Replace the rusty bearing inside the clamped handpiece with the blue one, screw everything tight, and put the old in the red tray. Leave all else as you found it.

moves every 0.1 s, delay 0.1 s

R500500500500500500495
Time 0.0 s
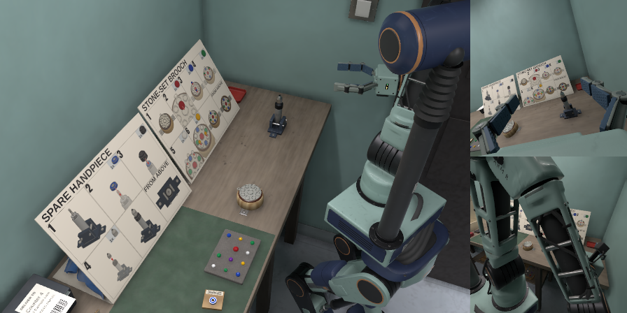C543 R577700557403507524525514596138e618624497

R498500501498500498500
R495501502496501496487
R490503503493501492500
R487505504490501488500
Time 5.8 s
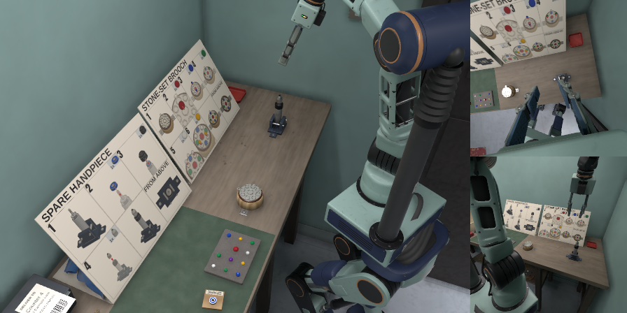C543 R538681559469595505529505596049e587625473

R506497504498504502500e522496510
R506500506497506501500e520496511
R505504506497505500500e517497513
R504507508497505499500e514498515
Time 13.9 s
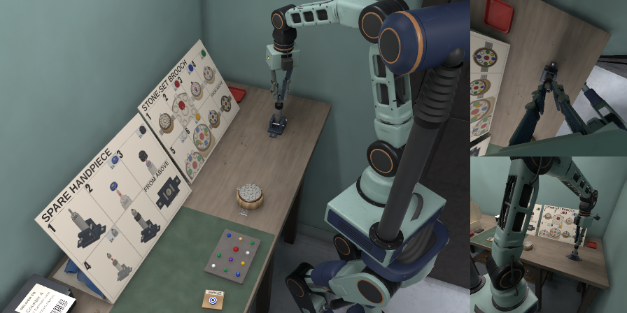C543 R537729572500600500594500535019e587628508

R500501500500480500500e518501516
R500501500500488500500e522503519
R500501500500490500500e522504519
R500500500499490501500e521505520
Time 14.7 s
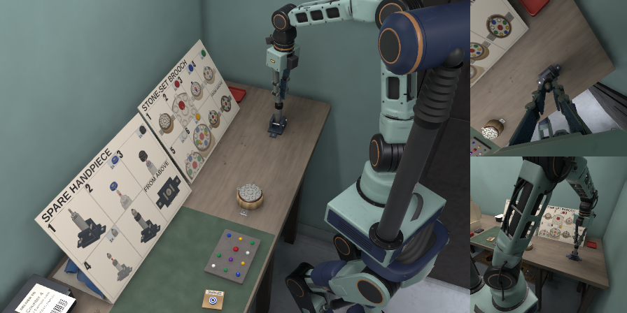C543 R537729572500600500573500568019e600630518

hold
hold
R500500500
R500500500500501501500
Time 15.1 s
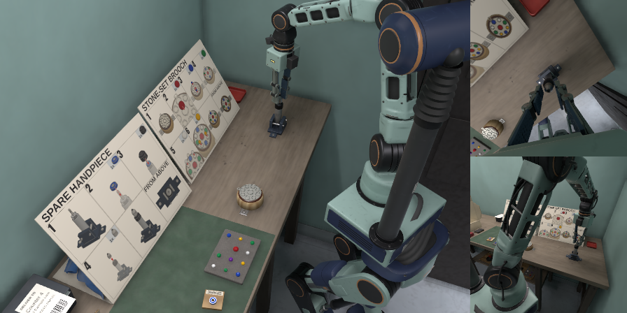C543 R537729572500600500573500568030e599630518

R500500500500510500500
R500500500500522500500
R499500500500536500500
R500500500499549500500
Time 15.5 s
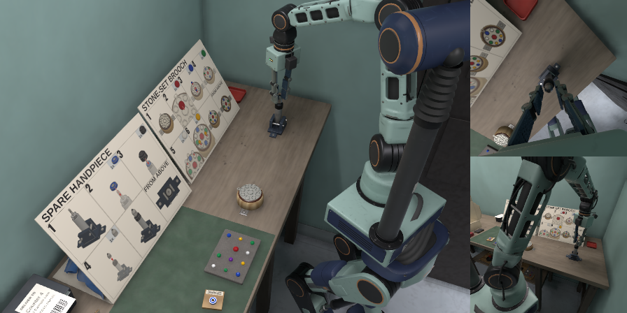C543 R537729572500600500587500550030e599630518

R500500500499554500500
R500500500500555500500
R500500500500555500500
R500500500500556500500
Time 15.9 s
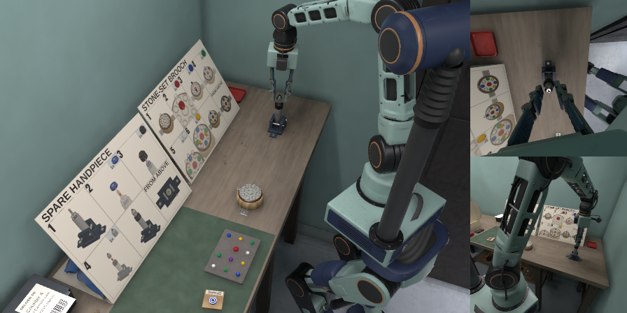C543 R537729572500600500596500472030e596629515

R500500500500556500500
R500500499499555500500
R500500500499555500500
R500500501500556500500
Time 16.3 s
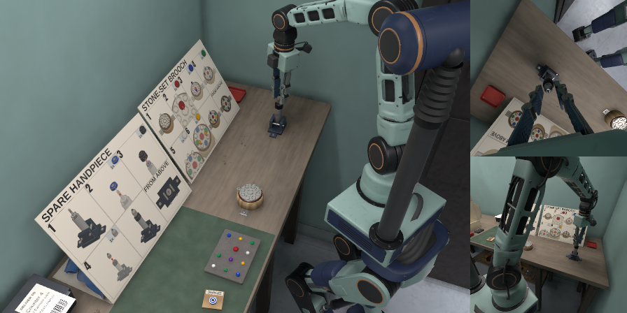C543 R537729572500600500544500410030e594629513

R500500500500556500500
R500500500499556500500
R500500500499555500500
R500500500500555500500
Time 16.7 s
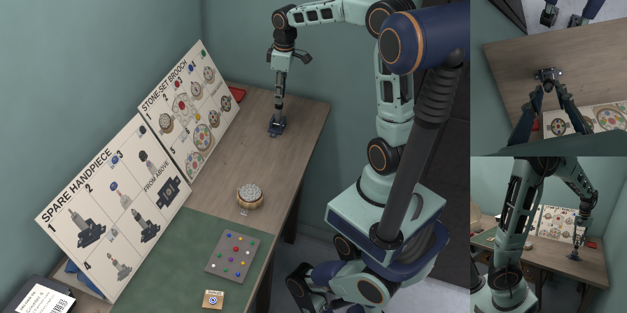C543 R537729572500600500463500407030e592628511

R500500500500556500500
R500500500500555500500
R500500500499555500500
R500500500499555500500e499500500
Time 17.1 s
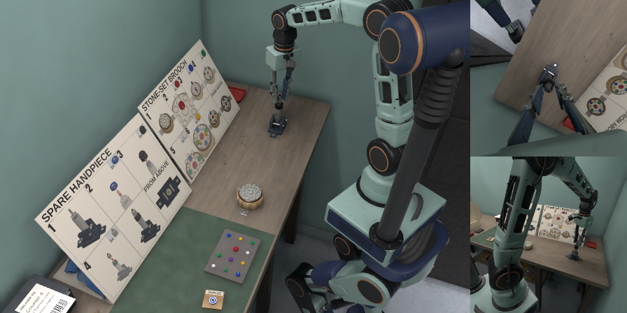C543 R537729572500600500406500465030e590628510

R500500501500556500500
R500500500500556500500
R500500499500556500500
R500500500500556500500
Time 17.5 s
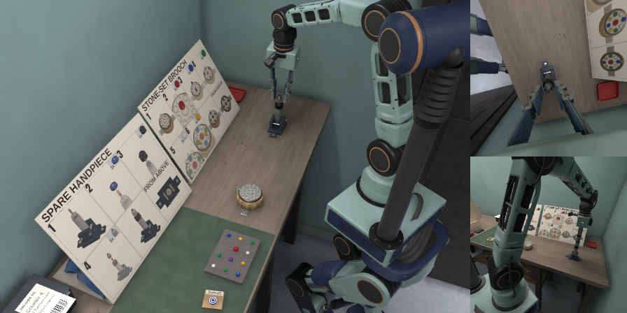C543 R537729572500600500412500547030e589628509

R500500500500555500500
R500500500500555500500
R500500500500555500500
R500500500500556500500
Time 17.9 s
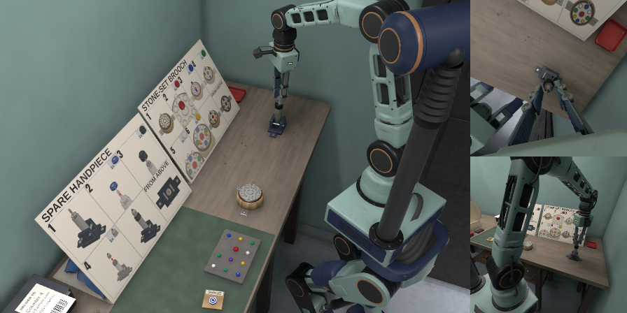C543 R537729572500600500475500597030e588628508

R500500500500556500500
R500500500500555500500
R500500500500547500500
R500500500500535500470
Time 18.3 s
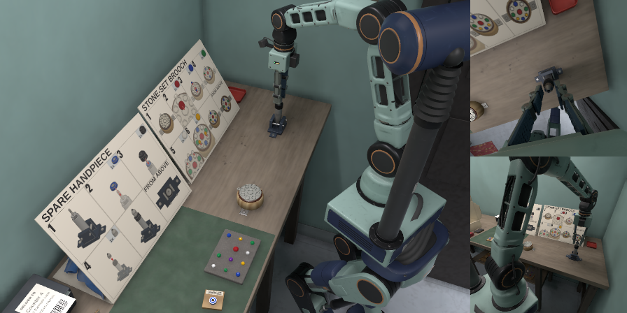C543 R537729572500600500554500584030e586628507

R500500500500520500500
R500500501500507500500
hold
hold
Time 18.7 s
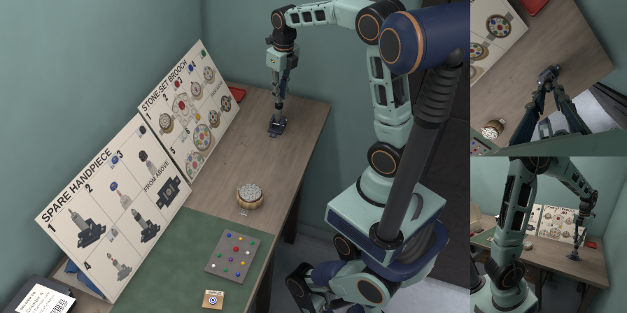C543 R537729572500600500573500568019e585628506

hold
R500500500500499500500
R500500500500490500500
R500500500500478500500
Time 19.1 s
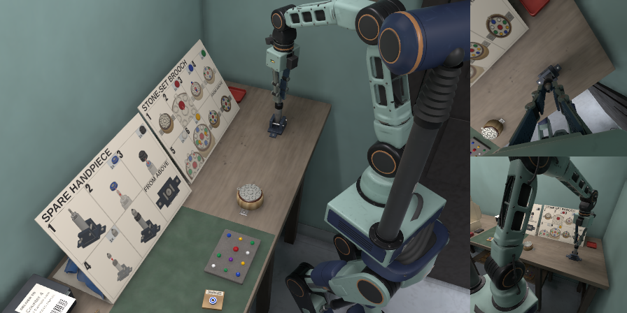C543 R537729572500600500572500570019e585628506

R500500500500463500500
R500500500500451500500
R500500500500446500500
R500500500500445500500
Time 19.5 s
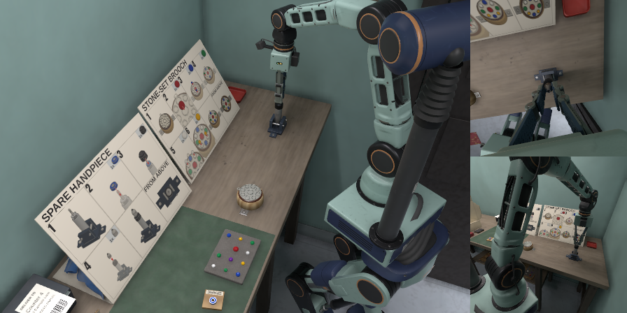C543 R537729572500600500520500598019e586628507

R500500500500444500500
R500500500500444500500
R500500500500445500500
R500500500500444500500
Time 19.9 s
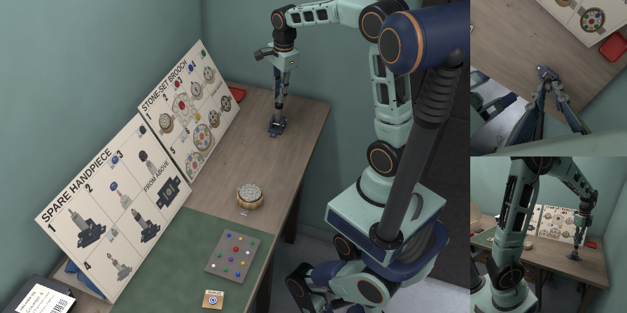C543 R537729572500600500441500581019e587628508

R500500500500444500500
R500500500500445500500
R500500500500445500500
R500500500500444500500
